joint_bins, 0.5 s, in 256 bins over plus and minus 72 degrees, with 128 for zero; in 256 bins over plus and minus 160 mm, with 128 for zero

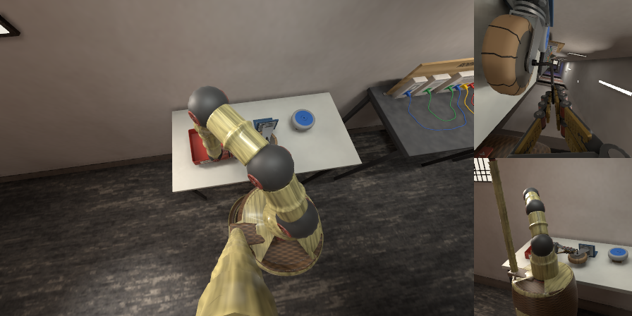R joints -42 43 31 105 -55 91 -104, 387 19 960, 12 -99 0, 23 3 97, 6. Torso joints 259. Camera 32 194 1724, 36 -1 -93, -3 -100 0

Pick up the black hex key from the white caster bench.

128 129 128 127 128 128 128 0 128
